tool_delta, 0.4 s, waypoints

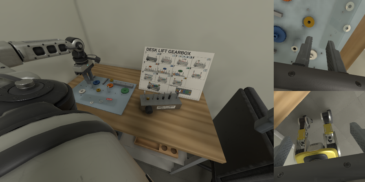R 254 144 30, 0 100 0, 71 0 -71, 110. L -293 342 465, 0 100 0, -15 0 -99, 27. Base. Head 45 43. Camera 468, 0 68 73, 100 0 0

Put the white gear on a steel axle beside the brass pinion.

R500500500 L399496529501500504499 B500500500 E499500
